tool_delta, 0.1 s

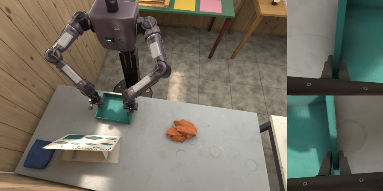R -393 1195 548, 3 100 0, -99 3 17, 13. L -128 1205 506, 2 100 0, -99 2 17, 9. Base. Camera 1231, -2 88 47, 100 3 0

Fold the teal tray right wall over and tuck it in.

R499499501502500500495 L500501500502500500491 B500500500
